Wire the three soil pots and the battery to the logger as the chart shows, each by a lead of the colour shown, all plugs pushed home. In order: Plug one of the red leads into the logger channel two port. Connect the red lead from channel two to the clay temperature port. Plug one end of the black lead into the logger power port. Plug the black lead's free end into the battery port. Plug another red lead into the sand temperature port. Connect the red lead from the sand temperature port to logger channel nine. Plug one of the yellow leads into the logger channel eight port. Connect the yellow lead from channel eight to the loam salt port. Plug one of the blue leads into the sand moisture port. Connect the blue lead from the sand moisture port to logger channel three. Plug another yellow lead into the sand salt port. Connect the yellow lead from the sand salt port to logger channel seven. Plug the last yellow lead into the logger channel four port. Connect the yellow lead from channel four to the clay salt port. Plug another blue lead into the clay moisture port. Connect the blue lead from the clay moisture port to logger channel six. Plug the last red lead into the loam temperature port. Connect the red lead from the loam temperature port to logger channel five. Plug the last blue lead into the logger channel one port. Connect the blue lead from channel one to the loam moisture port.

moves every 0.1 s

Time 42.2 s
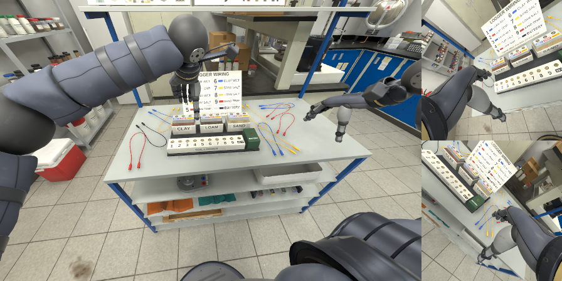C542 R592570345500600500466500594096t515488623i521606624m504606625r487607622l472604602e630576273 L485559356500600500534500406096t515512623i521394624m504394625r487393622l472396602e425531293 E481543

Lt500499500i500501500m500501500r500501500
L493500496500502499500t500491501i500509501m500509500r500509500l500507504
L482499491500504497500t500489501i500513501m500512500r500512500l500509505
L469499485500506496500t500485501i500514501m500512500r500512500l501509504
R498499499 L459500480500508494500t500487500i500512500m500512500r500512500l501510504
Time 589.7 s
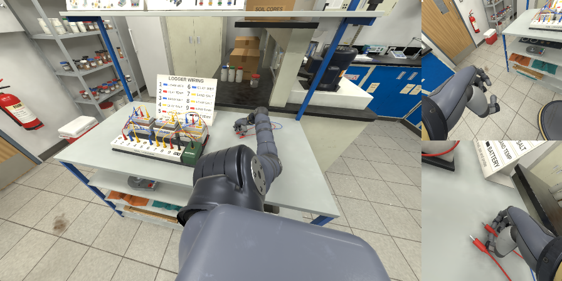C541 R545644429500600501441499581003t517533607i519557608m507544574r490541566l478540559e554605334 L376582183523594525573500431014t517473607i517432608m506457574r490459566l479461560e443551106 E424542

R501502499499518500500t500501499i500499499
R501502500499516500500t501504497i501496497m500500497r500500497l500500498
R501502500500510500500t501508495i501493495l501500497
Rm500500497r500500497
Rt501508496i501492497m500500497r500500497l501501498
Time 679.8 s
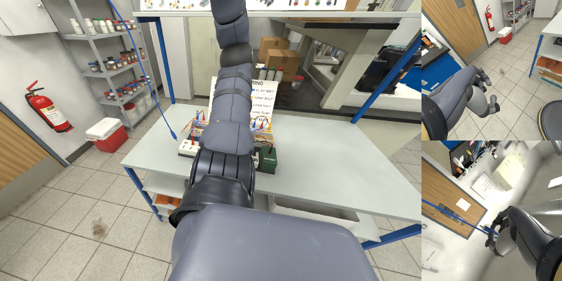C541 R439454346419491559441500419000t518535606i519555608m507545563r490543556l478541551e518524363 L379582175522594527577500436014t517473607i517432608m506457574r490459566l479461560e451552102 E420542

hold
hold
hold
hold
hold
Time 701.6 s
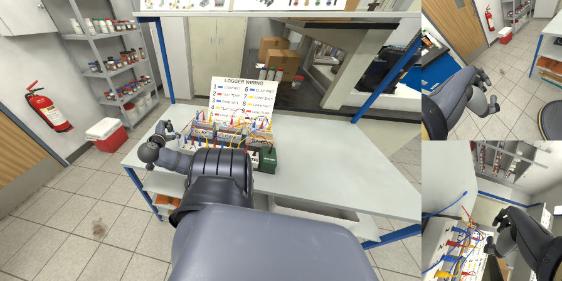C541 R458603384562535571429486569015t517526606i517568608m507544574r490540564l478540559e515623331 L379582175522594527577500436014t517473607i517432608m506457574r490459566l479461560e451552102 E420542

R497474506492502514500l501499501
R496483507492503515500e469504496
R496489508492504516500e465507488
R495493508492504515500e468503491
R494496508493505514500
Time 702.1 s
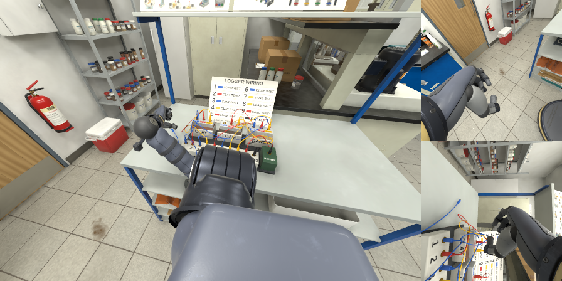C541 R456593388550564559439478576016t517525606i517568608m507544574r490540566l479539560e497625328 L379582175522594527577500436014t517473607i517432608m506457574r490459566l479461560e451552102 E420542

R495498508493507514500
R495499509493508514500e469498493
R495501509493509513500e465498489
R495503509493510513500e468496491
R495503509494511512500e470494491
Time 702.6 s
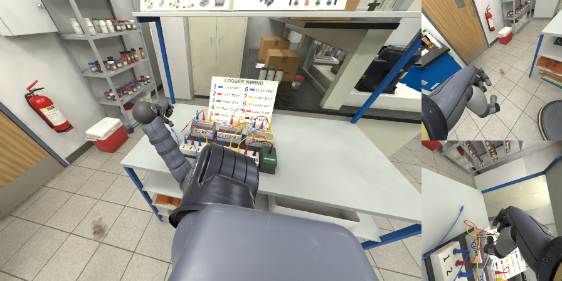C541 R452593392540581543456476587016t517525606i517568608m507544574r490540566l479539560e480623325 L379582175522594527577500436014t517473607i517432608m506457574r490459566l479461560e451552102 E420542

R495503509495512511500e469492489
R495504509495513511500e473491492
R495505508495513511500e479491497
R495505508495513510500e477489495
R495505509496514509500e474487492
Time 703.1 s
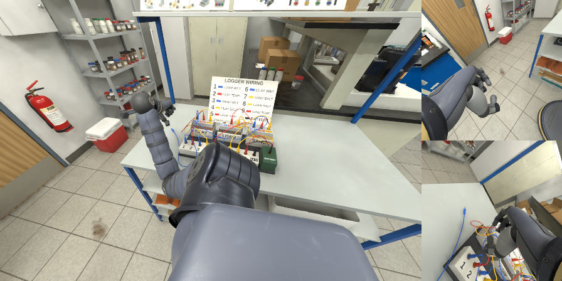C541 R449597396528593523486481597016t517525606i517568608m507544574r490540566l479539560e466618321 L379582175522594527577500436014t517473607i517432608m506457574r490459566l479461560e451552102 E420542

R494505508496514509500e478488495
R495506508497515509500e484489499
R496506509497515508500
R495507509497515508500
R494507509497515508500
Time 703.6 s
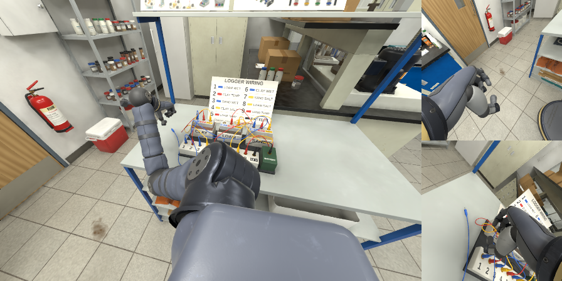C541 R445600401516598509518488598016t517525606i517568608m507544574r490540566l479539560e456611320 L379582175522594527577500436014t517473607i517432608m506457574r490459566l479461560e451552102 E420542

R494509509497516507500
R494511510498516507500
R492514512498516507500
R490518513498515507500
R490519513498513506500
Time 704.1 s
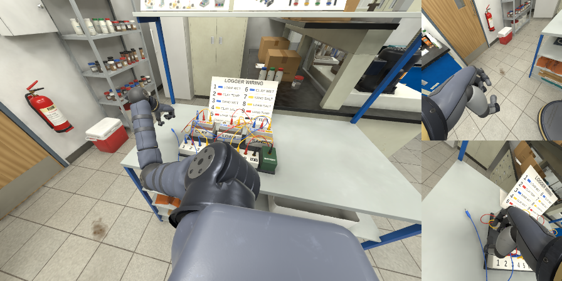C541 R440608406504600501547497588016t517525606i517568608m507544574r490540566l479539560e451605322 L379582175522594527577500436014t517473607i517432608m506457574r490459566l479461560e451552102 E420542

R492517511499510504500
R495510506500506502500
R498503502
R500500500
hold
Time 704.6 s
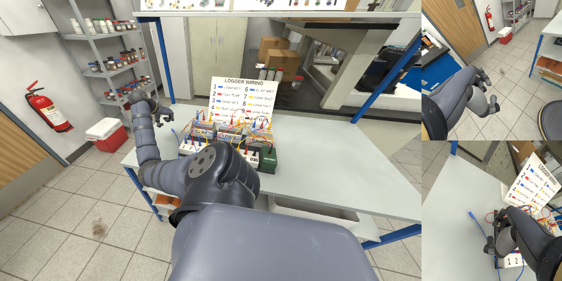C541 R438613409500600500556500583016t517525606i517568608m507544574r490540566l479539560e450603323 L379582175522594527577500436014t517473607i517432608m506457574r490459566l479461560e451552102 E420542

B501500499
B509500492
B524500481
B538499473
R495504503 L493503504 B547499470
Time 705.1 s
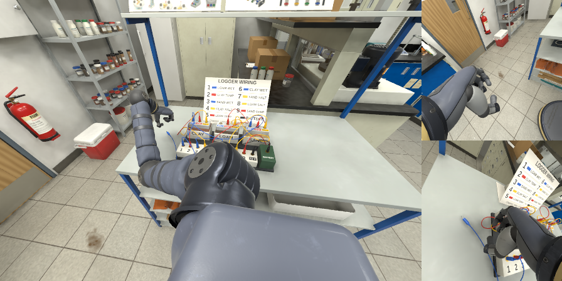C541 R437612409499600500556500583016t517525606i517568608m507544574r490540566l479539560e450604322 L379582175521594527577501437014t517473607i517432608m506457574r490459566l479461560e455552101 E420542

B550499468
B545500470
B533500477
R504498499 B517501489
R503498498 L505497498
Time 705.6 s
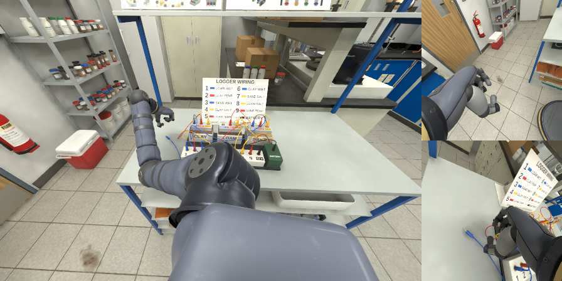C541 R439613409500600500556500583016t517525606i517568608m507544574r490540566l479539560e452603322 L379582175522594526577500436014t517473607i517432608m506457574r490459566l479461560e452552102 E420542

hold
L503499497
hold
hold
hold
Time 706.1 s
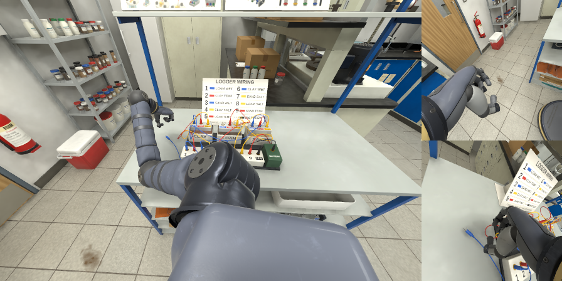C541 R438613409500600500556500583016t517525606i517568608m507544574r490540566l479539560e451603322 L379582175522594527577500436014t517473607i517432608m506457574r490459566l479461560e452552102 E420542

hold
hold
hold
R499502501 B500500500
R498510502500504500500
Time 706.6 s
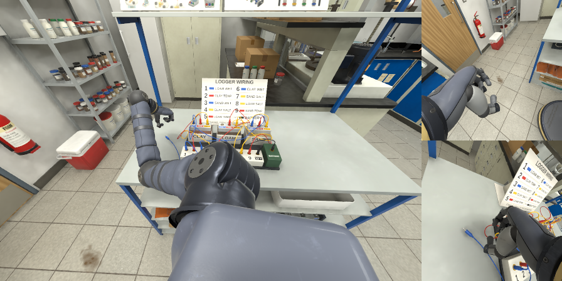C541 R438614409500600500556500583016t517525606i517568608m507544574r490540566l479539560e450604323 L379582175522594527577500436014t517473607i517432608m506457574r490459566l479461560e451552102 E420542

R498518504500507500500
R497527505500510500500
R496533505500513500500
R496535505500511500500
R497534505500506500500
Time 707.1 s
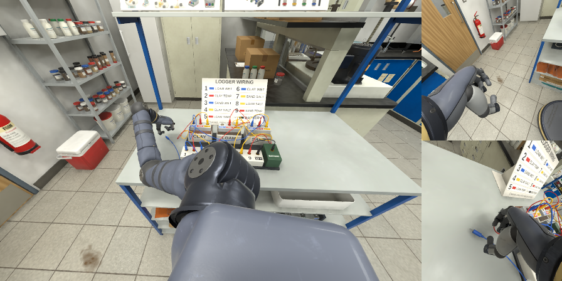C541 R436630412500600500571500570016t517525606i517568608m507544574r490540566l479539560e451604324 L379582175522594527577500436014t517473607i517432608m506457574r490459566l479461560e451552102 E420542

R498530503500503500500
R499524502
R500519502
R500515501
R500512500
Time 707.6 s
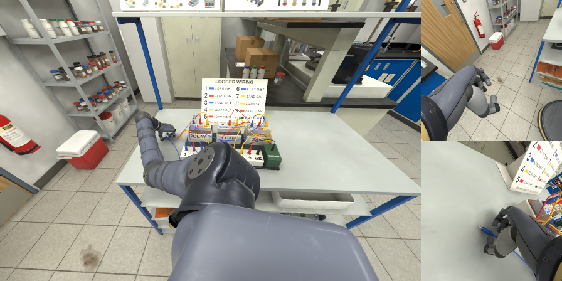C541 R435642413500600500572500569016t517525606i517568608m507544574r490540566l479539560e453606324 L379582175522594527577500436014t517473607i517432608m506457574r490459566l479461560e451552102 E420542

R500509499
R500506499
R500503500
hold
hold
hold
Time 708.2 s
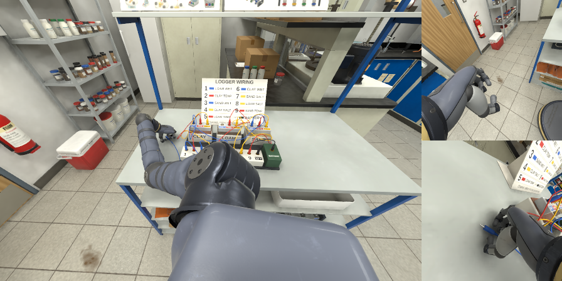C541 R435644413500600500572500569016t517525606i517568607m507544574r490540566l479539560e454607324 L379582175522594527577500436014t517473607i517432608m506457574r490459566l479461560e451552102 E420542

R498502501500503500500t501505500i501496501
R497503502500504500500
R497503501500503500500i500496501
Rt500502500i500496501
Ri500496500
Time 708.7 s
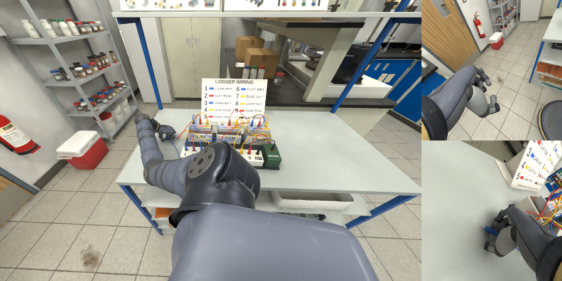C541 R434644414500600501575500566008t518531606i518562607m507544574r490540566l479539560e453605325 L379582175522594527577500436014t517473607i517432608m506457574r490459566l479461560e451552102 E420542

Rt500502500i500496500
Rt500503500i500496501
Rt500504500i500496501
Ri500496501
Rt500501500i500498500
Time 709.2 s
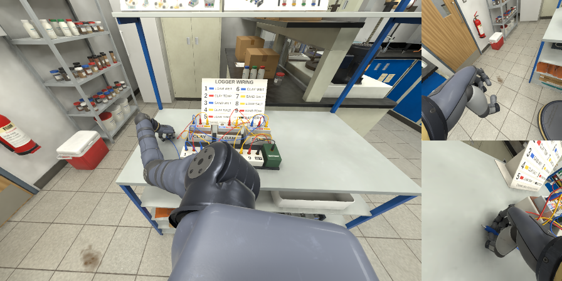C541 R434644414500600501575500566002t517534607i518558608m507544574r490540566l479539560e453605325 L379582175522594527577500436014t517473607i517432608m506457574r490459566l479461560e451552102 E420542

Rt500501499i500498499l500500499
Rt501505497i501495497m500500497r500500497l500500497
Rt501508496i501492496l501500497
Rm500500497r500500497
Rt501508496i501492497m500500497r500500497l501501497
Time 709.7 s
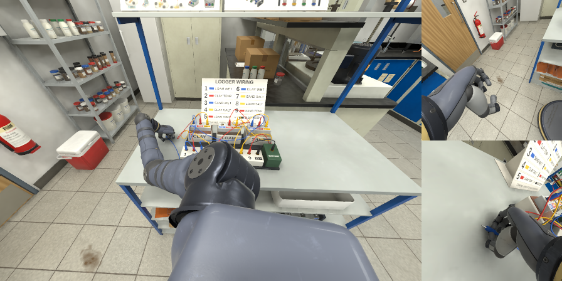C541 R434644414500600501575500566000t518535605i519556606m507544571r490540563l479539557e453605325 L379582175522594527577500436014t517473607i517432608m506457574r490459566l479461560e451552102 E420542

Rm500500497
R499502499t501510495i502490496m500500497r500500497
R499498499t502516492i503485492m500500497r500501497l500500498
R499493499t502517491i503485491m500500497l500500498
R500485500t502518490i503483489m500500497r500501497l500501498
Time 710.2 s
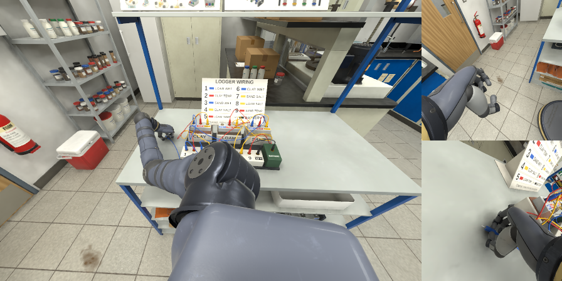C541 R434642413500600500575500566000t517536605i519556608m507544566r490541559l479540553e453605325 L379582175522594527577500436014t517473607i517432608m506457574r490459566l479461560e451552102 E420542

R501478500500499499500m500500497
R501471500500498498500t503517491m500501498r500501498l500501499
R501465500500498498500
R501457501500497498500
R502452501500496497500r499501499l500501499
